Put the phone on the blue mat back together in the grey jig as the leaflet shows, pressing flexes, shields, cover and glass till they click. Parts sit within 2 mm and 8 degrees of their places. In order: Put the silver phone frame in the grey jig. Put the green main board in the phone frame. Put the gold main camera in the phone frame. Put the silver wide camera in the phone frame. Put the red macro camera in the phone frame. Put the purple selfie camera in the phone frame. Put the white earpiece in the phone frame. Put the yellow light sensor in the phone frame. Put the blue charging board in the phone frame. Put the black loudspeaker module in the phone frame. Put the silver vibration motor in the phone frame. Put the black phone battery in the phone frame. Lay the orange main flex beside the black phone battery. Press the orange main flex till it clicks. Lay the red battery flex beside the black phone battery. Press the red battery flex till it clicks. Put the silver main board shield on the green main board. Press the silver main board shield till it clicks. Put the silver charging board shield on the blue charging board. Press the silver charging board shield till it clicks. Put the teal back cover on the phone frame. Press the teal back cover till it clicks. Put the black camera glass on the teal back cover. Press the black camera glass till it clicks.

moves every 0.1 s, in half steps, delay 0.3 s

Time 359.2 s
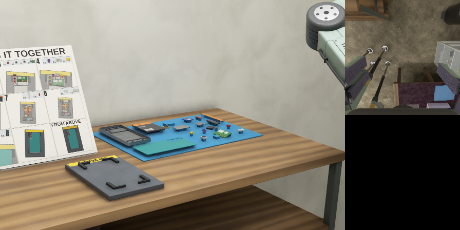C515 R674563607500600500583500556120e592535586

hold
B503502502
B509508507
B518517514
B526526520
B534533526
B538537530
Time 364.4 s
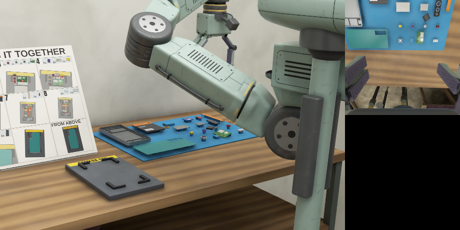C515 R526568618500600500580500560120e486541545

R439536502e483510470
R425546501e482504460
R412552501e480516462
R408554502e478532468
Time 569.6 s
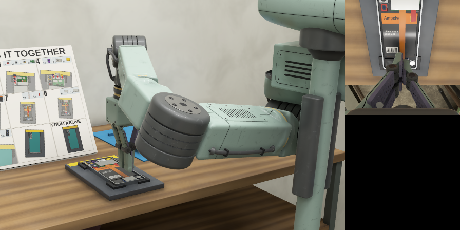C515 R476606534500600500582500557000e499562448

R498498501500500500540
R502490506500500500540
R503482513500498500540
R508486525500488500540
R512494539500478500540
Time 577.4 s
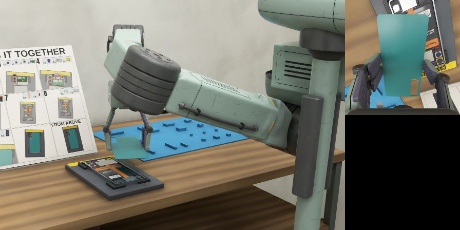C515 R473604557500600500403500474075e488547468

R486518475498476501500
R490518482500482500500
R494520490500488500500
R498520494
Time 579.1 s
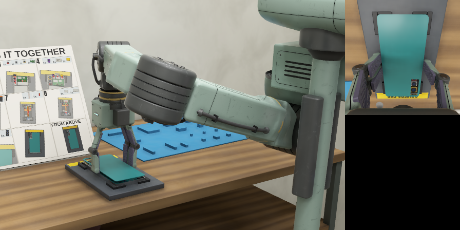C515 R467612545500600500418500443075e494549459

R500502500
hold
R500502500
R500502500
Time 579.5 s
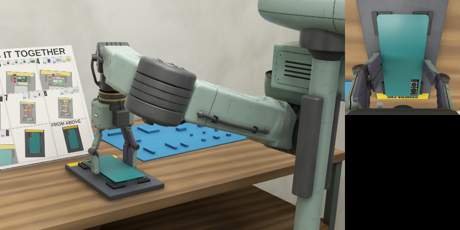C515 R467612545500600500418500443075e494549458

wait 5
R500502500500500500509
hold
hold
hold
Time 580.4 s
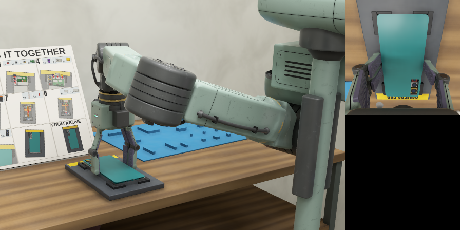C515 R467612545500600500418500443075e494549458

hold
hold
hold
hold
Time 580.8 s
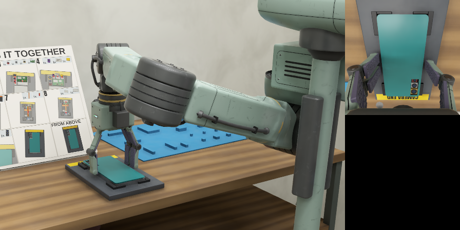C515 R467612545500600500418500443084e494550458

R500490500
R500482500
R500484500
R500492500
R500496500
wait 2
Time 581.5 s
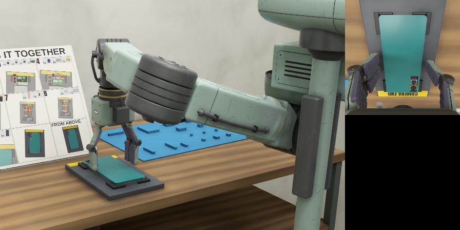C515 R467610545500600501418500443084e494548458

R500500500500500500460
R500500500500500500460
R500500500500500500460
R500500500500500500460
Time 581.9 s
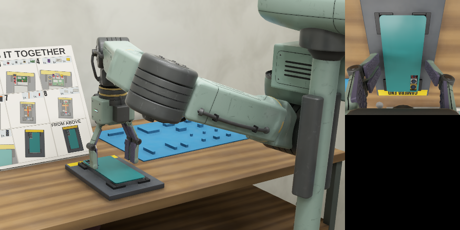C515 R467609545500600500418500443084e495548458

R500500500500500500460
R500500500500500500468
hold
hold
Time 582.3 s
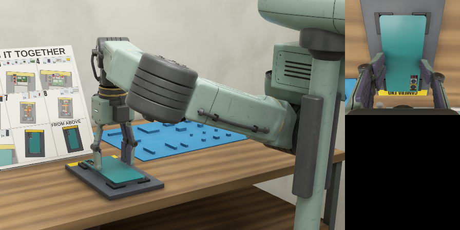C515 R467609545500600500418500443060e495548458

hold
hold
R500502500
R500506500
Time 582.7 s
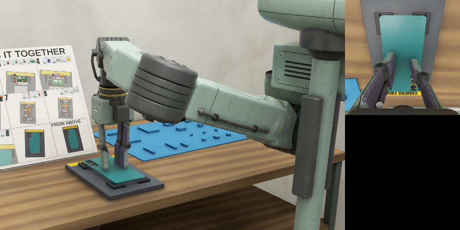C515 R467609545500600500418500443028e495548458

R500512500
R500512500
R500512500
R500518500
R500522500
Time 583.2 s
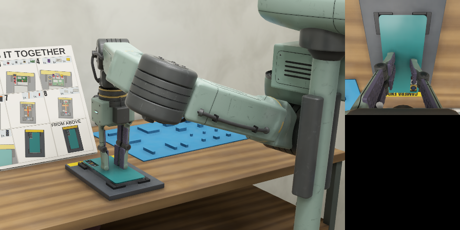C515 R467610545500600500418500443028e494549458

R500524500
R500526500
R500528500
R500532500
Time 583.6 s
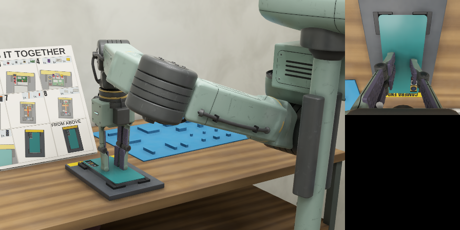C515 R467611545500600501418500443028e494549458

R500534500
hold
R500536500
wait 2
R500522500
R501506502
R509482513
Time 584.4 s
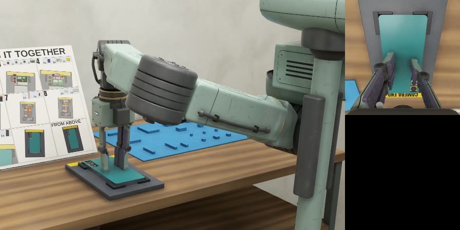C515 R467611545500600501418500443028e494549459

R519462531500500500504
R534458558e471490546
R546472582500498500500e454506563
R552488595e452500580
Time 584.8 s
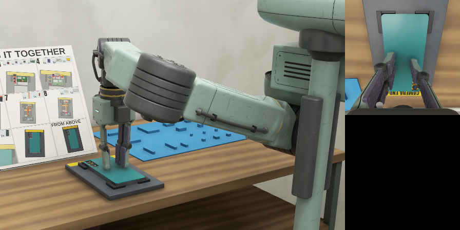C515 R468608547500600500418500443028e494548459

R553496594e462486585
R555496592e466488589
R555498595e460512595
R553502597500498500500e463516602
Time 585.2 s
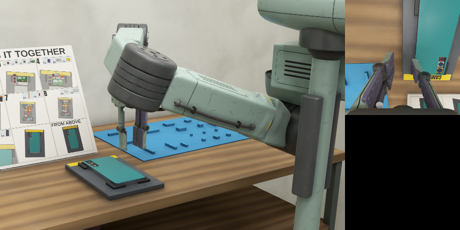C515 R477603564500600500418500442032e486547472

R555502595e476502602
R555500595
R555500595
R553500594e497498602
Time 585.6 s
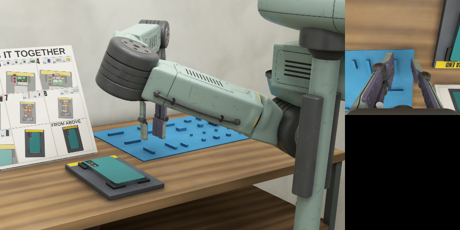C515 R489603584500600499419500442032e478547492

R553500594e496524606
R555500595503498500500e503526608
R555502595e514512603
R553500594
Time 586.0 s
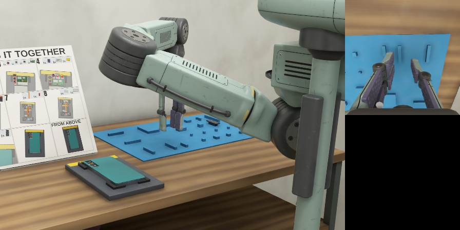C515 R500603604500600499419500442032e477545514

R556500597
R555502595
R553500594
R553502594
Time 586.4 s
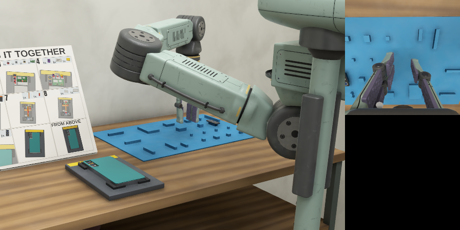C515 R512603624500600499419500441032e479548537

R551504591
R547508583502498499500
R541512576
R532516559
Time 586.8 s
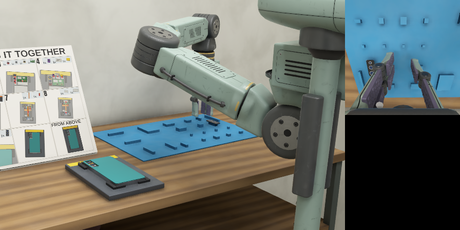C515 R523603644500600499419500441032e489548558

R523520546501500502500
R513522528
R505522512
R500514503
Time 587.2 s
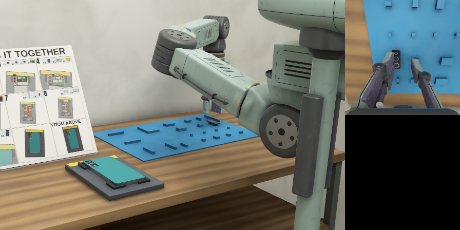C515 R532606659501600499420500440032e500551573

hold
hold
hold
hold
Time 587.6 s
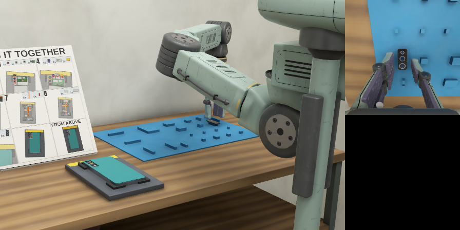C515 R533610661500600499420500440032e503554577

R500510500
R500522500
R500524500
R500518500
R500510500
hold
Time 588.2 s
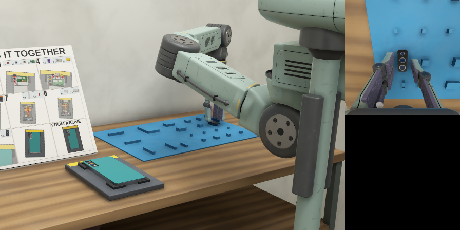C515 R533612661500600500420500440032e502554577

hold
R500500500500500500485
hold
hold
hold
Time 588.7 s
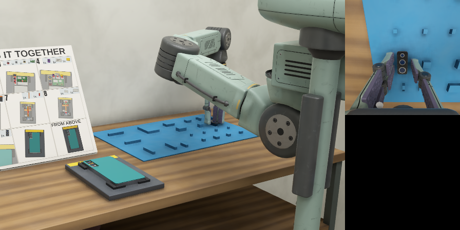C515 R533614661500600500420500440032e502556577

hold
hold
hold
R500500500500500500496
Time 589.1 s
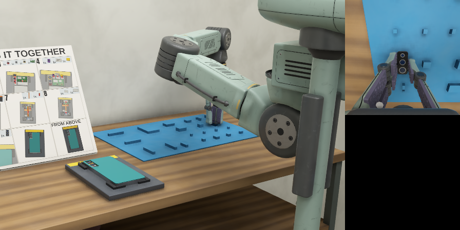C515 R533614661500600500420500440020e502556577

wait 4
R500486500
R497472497
R485458479
R469456458
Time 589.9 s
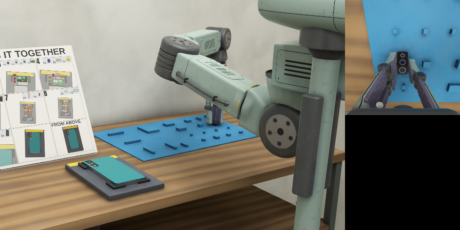C515 R533614661500600500420500440020e502556577

R451464436
R442476423
R438486414500502500500
R436492412
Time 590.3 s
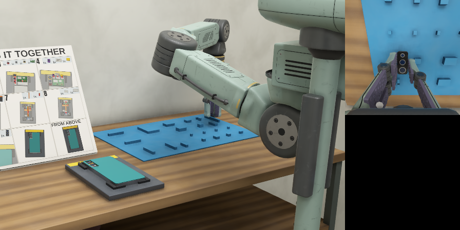C515 R530607657500600500420500440020e499551572

R435498411e450502414
R432498411
R433500412
R436500412
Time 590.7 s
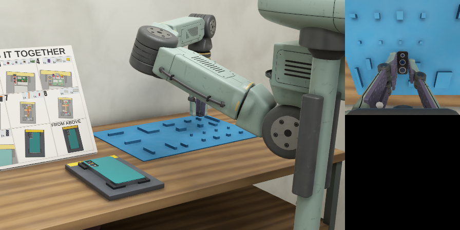C515 R517603640500600501419500441020e487548554

R436502412
R436502412497502500500
R436502412
R436500412
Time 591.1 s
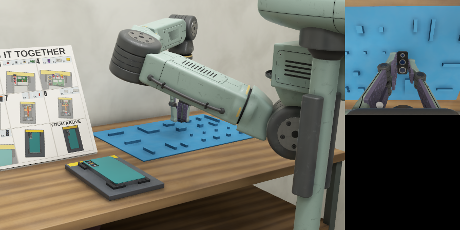C515 R503603621500600501419500441020e478548534

R435500414
R433500412
R436500412
R436500412
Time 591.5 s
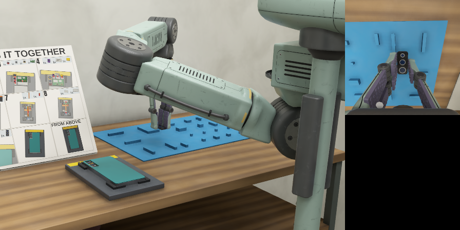C515 R490603603500600500419500442020e475549514

R435500411500502500500e513520416
R435500414
R436504415
R439506418
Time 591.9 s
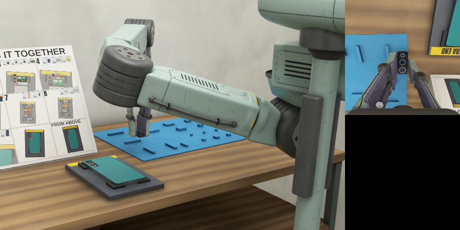C515 R476603584500600500419500442020e476552494

R442508423
R450512432
R463518447
R472520461
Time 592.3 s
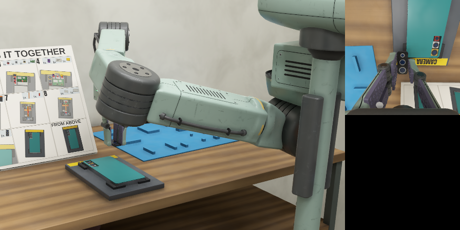C515 R463604566500600501418501442020e480556478

R482522476
R491522489
R499512498500502500500
hold
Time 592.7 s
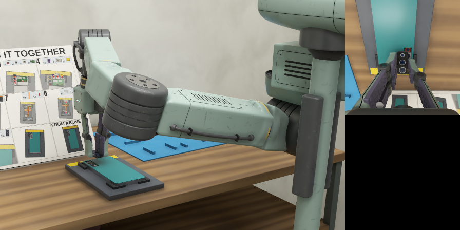C515 R455607554500600501418500442020e484559469

R500500500
hold
hold
hold
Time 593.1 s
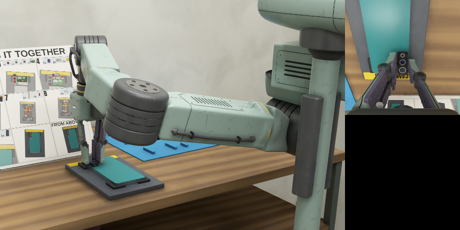C515 R453610552500600500418500443020e484560468

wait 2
R501502502
R501502502498500501500
R500504500
hold
R500502500
hold
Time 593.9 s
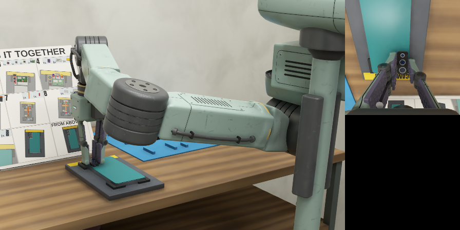C515 R454610553500600500418500443020e484560468

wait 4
R500500500500500500510
R500500500500500500506
hold
hold
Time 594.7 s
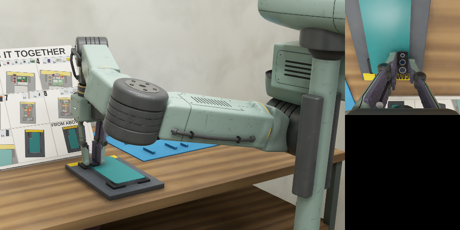C515 R454610553500600500418500443020e484560468

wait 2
R500496500
R500492500
hold
R500496500
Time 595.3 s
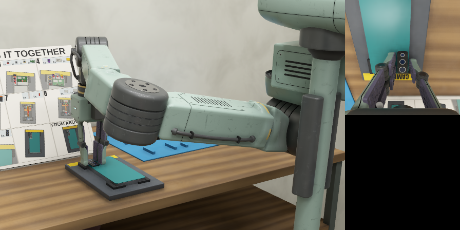C515 R454610553500600500418500443026e484560468

hold
hold
R499500498502500499483
hold
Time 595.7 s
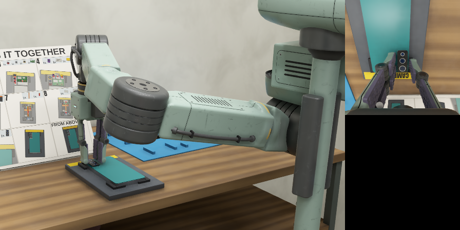C515 R454609553500600500418500443026e484560468

R500500500
hold
hold
hold
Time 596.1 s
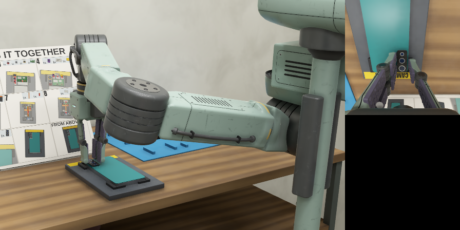C515 R453609552500600500418500443019e484560468

hold
R500506500
R500510500
R500514500
R500512500
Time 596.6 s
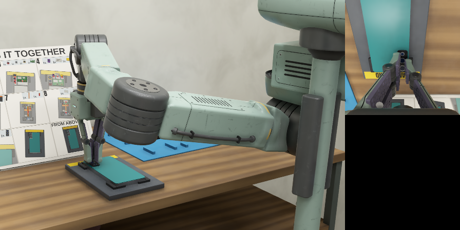C515 R453609553500600500418500443007e484560468

R500516500
R500520500
R500524500
R500526500499500498500
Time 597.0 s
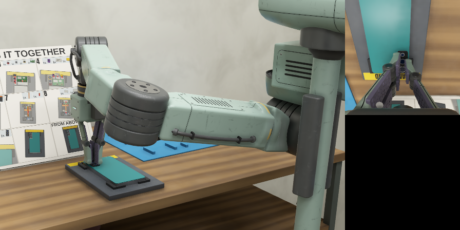C515 R454610553500600501418500443007e484561468

R500528500
R500530500
R500532500
R500534500
hold
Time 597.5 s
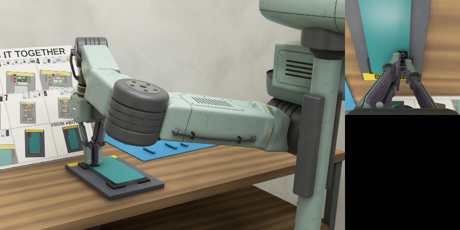C515 R453611552500600501418500443007e484561468

hold
R500522500
R500508500
R502482499
R504454499500500500540
R514434498500500500540
R523434499500500500540
R528452499500500500540
